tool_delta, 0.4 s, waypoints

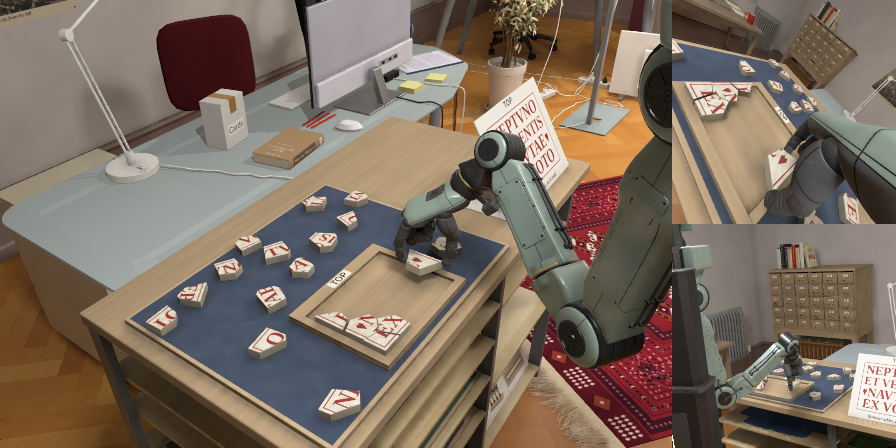R 141 707 948, 0 100 0, -98 0 20, 42, tips 19 15 149, 19 99 150, 8 54 76, -13 52 68. Base. Camera 777, -3 55 84, 100 5 0

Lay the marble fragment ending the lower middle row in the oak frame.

R501500506501501500485t501519498i502481498m500500501r500500500 B500500500
